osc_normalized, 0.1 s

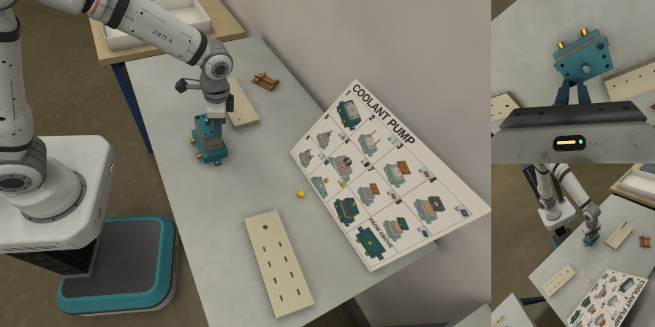R 517 152 124, 1 0 -100, 4 100 0, 15. Base. Camera 526 -362 693, 9 56 -83, 100 -8 5

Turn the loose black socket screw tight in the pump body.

[-0.005, -0.052, 0.004, 0.000, 0.000, 0.000, 0.77, 0.000, 0.000, 0.000]
